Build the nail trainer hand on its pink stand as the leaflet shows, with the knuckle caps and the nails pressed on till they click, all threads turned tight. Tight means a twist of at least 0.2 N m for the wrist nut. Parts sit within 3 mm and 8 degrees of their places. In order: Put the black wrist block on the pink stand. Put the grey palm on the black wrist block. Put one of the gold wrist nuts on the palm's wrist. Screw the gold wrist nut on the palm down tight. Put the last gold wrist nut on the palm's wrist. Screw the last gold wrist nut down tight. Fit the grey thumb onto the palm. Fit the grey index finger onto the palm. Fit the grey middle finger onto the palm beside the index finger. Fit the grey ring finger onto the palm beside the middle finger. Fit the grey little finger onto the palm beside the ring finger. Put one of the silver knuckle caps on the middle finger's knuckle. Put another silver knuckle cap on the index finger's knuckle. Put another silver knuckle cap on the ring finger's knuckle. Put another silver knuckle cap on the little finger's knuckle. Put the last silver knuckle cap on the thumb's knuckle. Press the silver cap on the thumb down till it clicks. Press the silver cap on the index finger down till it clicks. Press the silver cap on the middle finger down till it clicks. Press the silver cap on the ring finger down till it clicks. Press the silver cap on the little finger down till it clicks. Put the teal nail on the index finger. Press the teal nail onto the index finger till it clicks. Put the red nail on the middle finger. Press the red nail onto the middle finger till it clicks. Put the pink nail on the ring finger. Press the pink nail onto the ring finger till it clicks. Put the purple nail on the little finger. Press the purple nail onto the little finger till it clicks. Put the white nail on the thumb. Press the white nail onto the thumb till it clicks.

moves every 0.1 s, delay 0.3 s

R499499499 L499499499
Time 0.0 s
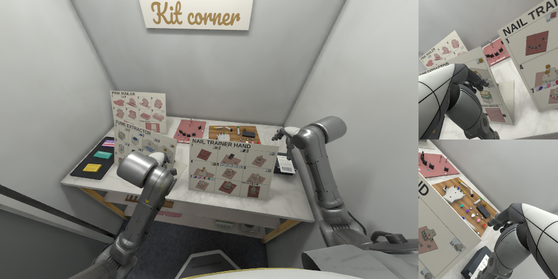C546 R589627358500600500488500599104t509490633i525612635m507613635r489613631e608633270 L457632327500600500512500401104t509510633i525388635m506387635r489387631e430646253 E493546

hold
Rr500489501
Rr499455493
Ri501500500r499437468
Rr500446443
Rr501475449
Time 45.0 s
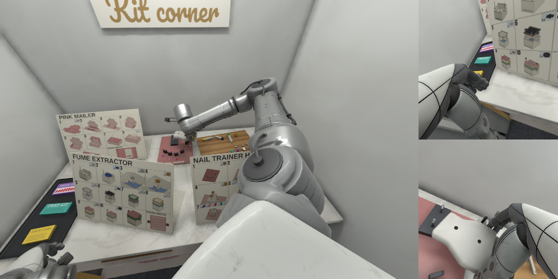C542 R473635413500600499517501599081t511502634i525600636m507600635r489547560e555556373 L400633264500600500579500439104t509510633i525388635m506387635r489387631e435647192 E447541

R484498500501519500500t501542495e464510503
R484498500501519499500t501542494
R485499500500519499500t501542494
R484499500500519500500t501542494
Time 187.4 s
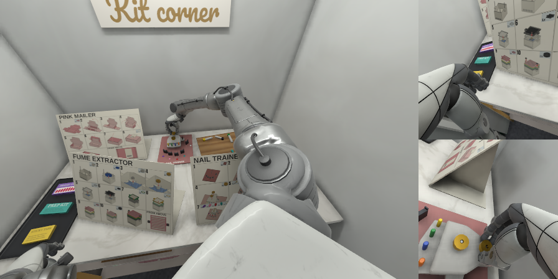C542 R444650435500600500402500522020t516534635i526570636m506571636r489543571e525562375 L401633264500600500579500439104t509510633i525388635m506387635r489387631e435647193 E447541

R501497498500503500500t501513496r500500497
R501498498500511500500t501513496r500500497
R501498498501518499500t501513496r500500497
R501497499501521499500t501513496r500501497
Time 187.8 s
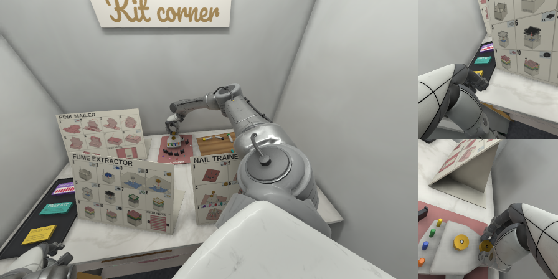C542 R444650435500600500403500523018t516534634i526567636m506569635r489543568e525562375 L401633264500600500579500439104t509510633i525388635m506387635r489387631e435647192 E447541

R501498499500522500500t501513496r500501497e492480500
R501498498500523501500t501513496r500501497e502496500 Le499499502
R501498497500525500500t501514496r500501497e513514500
R501498497501527500500t501514496
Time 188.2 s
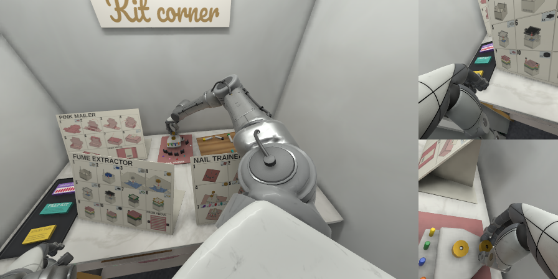C542 R444650435501600500411501546018t516534634i526567636m506569635r489544564e525555376 L401633264500600500579500439104t509510633i525388635m506387635r489387631e435647193 E447541

R501498498501528501500t501513496r500501499
R501498498501536501500t500513496r500501499
R501498498501545500500t500513496
R501498499501550500500t500513496
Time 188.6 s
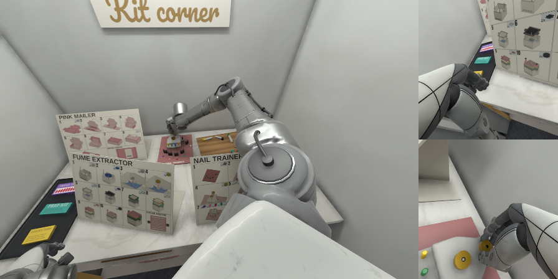C542 R443650434501600500434501575017t516534634i526568636m506569635r489545561e528557375 L401633264500600500579500439104t509510633i525388635m506387635r489387631e435647192 E447541

R501498499501551500500t500513496e459514495
R501498499500551499500t500513496
R501498499500551499500t500513496
R501498499500550499500t500514496m500494498e438517482
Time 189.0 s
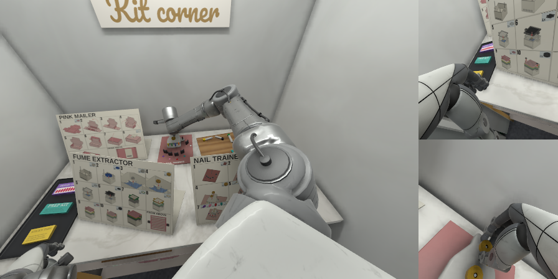C542 R443650435499600500492500600018t516534634i526567636m506569635r489546560e524564375 L401633264500600500579500439104t509510633i525388635m506387635r489387631e435647192 E447541

R501498499500549498500t500514496i499492498m500495498
R501497498500536498500t501515496i499493498
R501497497501517499500t501515496i499494498
R502498497501504499500t501515496
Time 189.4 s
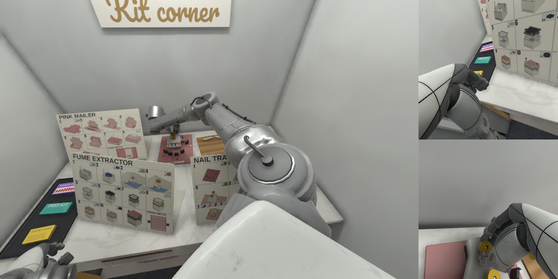C542 R443650436499600500560501580018t516533634i526566635m506567635r489546560e504569370 L401633264500600500579500439104t509510633i525388635m506387635r489387631e435647193 E447541

Rt501515496
Rt501514496
Rt500507498i499497499m500498499
Rt500499500i500499500m499500500
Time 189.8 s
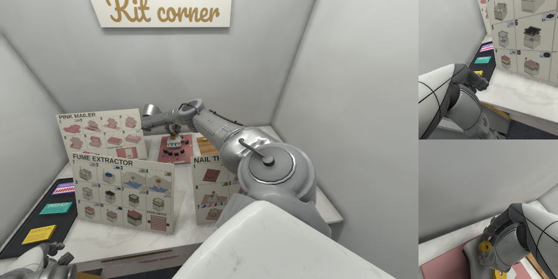C542 R443650435500600500577500564018t516533634i526566636m507568635r489546560e492573364 L401633264500600500579500439104t509510633i525388635m506387635r489387631e435647193 E447541

Ri500501500m500501500
Rt500499500
Rt500499500i500501500m501501500
R501498498t500499500i500501500m500502500
Rt499495500i500506500m500505500r500499501
Rt499495500i499507500r500498505
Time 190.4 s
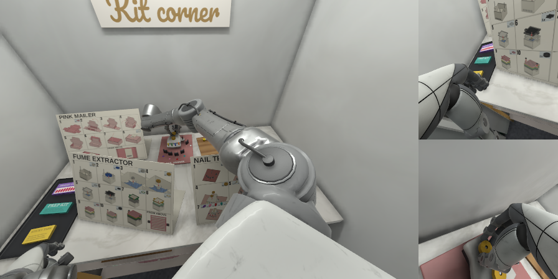C542 R443650435500600500577500564021t515531634i527568636m506569635r489546560e491573364 L401633264500600500579500439104t509510633i525388635m506387635r489387631e435647193 E447541

Rt500497500i499505500r500499507
Rr500500507
R501499498500488500500t500501500r500499506e515502507
R501499498500469500500r500499504
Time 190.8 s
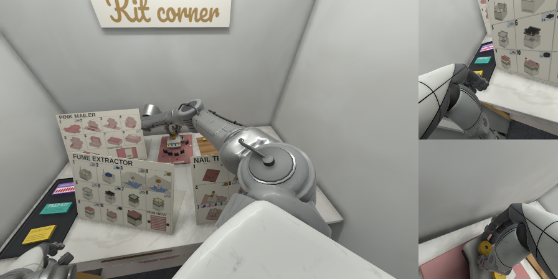C542 R443650435500600500577500564031t515526634i526574636m507574635r489545563e491573364 L401633264500600500579500439104t509510633i525388635m506387635r489387631e435647193 E447541

R502498498500455500500r500499503
R502497497500450501500
R501498497499449501500
R500498498499448501500
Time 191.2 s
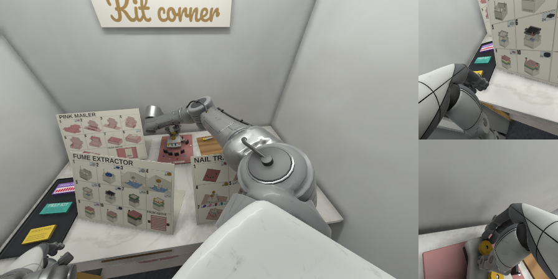C542 R444650435501600500556499583031t515527634i526575636m507574635r489544570e500572368 L401633264500600500579500439104t509510633i525388635m506387635r489387631e436647193 E447541

R500498498499448501500e539488506
R501499498499448501500
R501498498499453502500e520487502
R501497498500461502500
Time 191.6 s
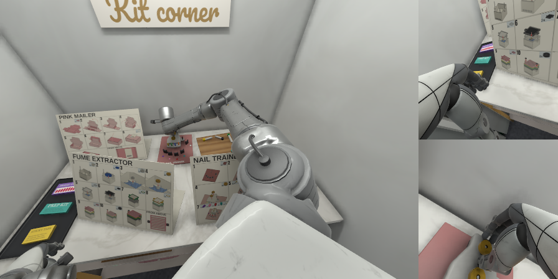C542 R443650435502600500486500599031t515527634i526575636m507574635r489544571e521567374 L400633264500600500579500439104t509510633i525388635m506387635r489387631e435647193 E447541

R501497498500466502500
R501498499499469501500
R501497501500473501500
R499497499500475500500
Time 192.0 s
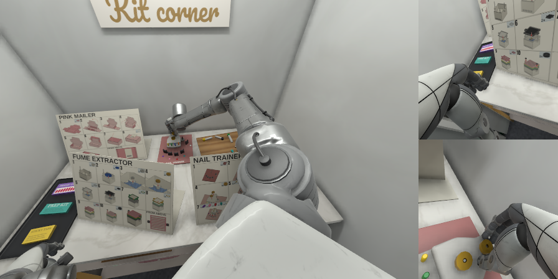C542 R443650435501600500430501571031t515527634i526575636m507574635r489544571e530561375 L400633264500600500579500439104t509510633i525388635m506387635r489387631e435647193 E447541

R499497498500476500500e496526498
R500498497500477500500
R503499497500485500500
hold
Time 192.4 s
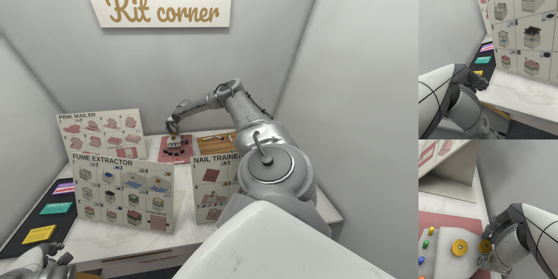C542 R443650435501600500408500539031t515527634i526575636m507574635r489544571e527558376 L400633264500600500579500439104t509510633i525388635m506387635r489387631e435647193 E447541

hold
R499498498500500500500t500502500i500497500m500498500
R500498499t501506500i500493500m500495500
hold
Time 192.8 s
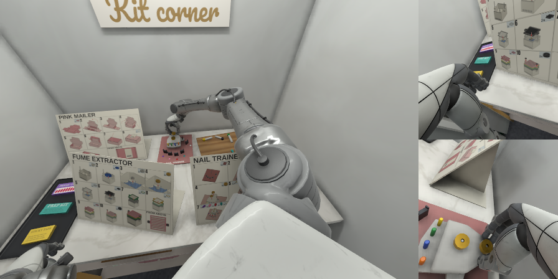C542 R444650435500600500402500522031t515527634i526575636m507574635r489544571e527565375 L400633264500600500579500439104t509510633i525388635m506387635r489387631e435647192 E447541

Rt501505500i500493500m500495500
Rt501505500i500498499m500495500
Rt500502499i499496498m500499499
Rt501507498i499494498m500497498r500500499
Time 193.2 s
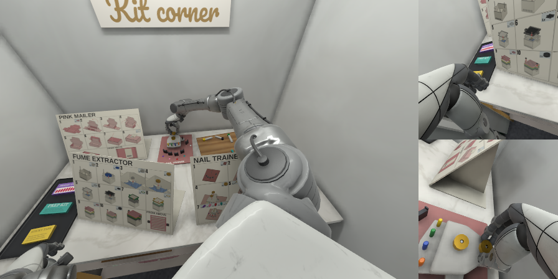C542 R444650435500600500402500522022t515532634i526570636m507570636r489544571e527565375 L400633264500600500579500439104t509510633i525388635m506387635r489387631e435647193 E447541

Rt501512496i498491498m500495497r500500497
R501498498500502500500t501510497i499492498
R501498498500511500500t501509497r500500497
R501498499500522499500t500510497r500500497e505487501
R501498498500527500500t501511497i498492498m500494498r500500497e507489501
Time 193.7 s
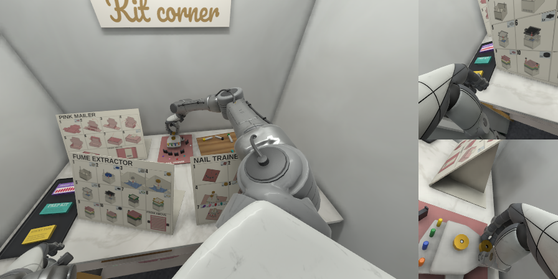C542 R444650435500600500402500522019t516534634i526569636m507569635r489544569e527565375 L401633264500600500579500439104t509510633i525388635m506387635r489387631e435647192 E447541

R500499497501529500500t501512496i498490497r500500497e509504500
R500499497501532500500t501513496r500501497e513523497
R500499498501536501500t501512496r500501497e508532496
R501498498501542501500t501512497r500501497
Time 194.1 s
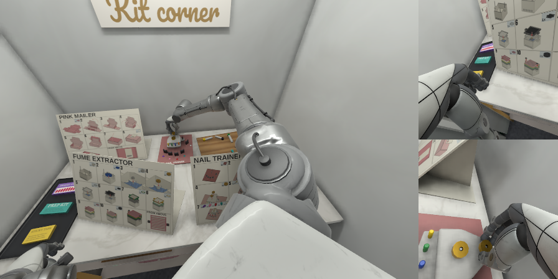C542 R444650435501600499414501550018t516534634i526569636m507569635r489544566e529561375 L401633264500600500579500439104t509510633i525388635m506387635r489387631e435647193 E447541

R500498498501548500500t501512497
R500498498501551500500t501512497r500501498
R500498498501551500500t501513496e460516494
R500498499501552500500t501513496r500502499
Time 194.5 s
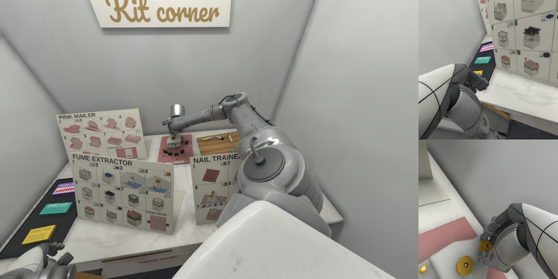C542 R443650435501600499453501588018t516534634i527569636m507569635r489545562e533570374 L400633264500600500579500439104t509510633i525388635m506387635r489387631e435647192 E447541

R500498499501552499500t501513496
R501498499501550498500t501513496
R501498499500547498500t501514496i498492498e430508476
R501498498500539499500t501514496m500496499
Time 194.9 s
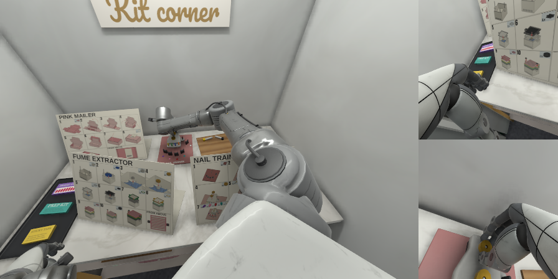C542 R443650435499600500525501597018t516533634i527568636m507568635r489547560e519577372 L401633264500600500579500439104t509510633i525388635m506387635r489387631e435647193 E447541

R501498497501522499500t501514496i498493498
Rt501515496
R502498498t501513497i498493498m500497499
Rt501510497i499494498m500498499
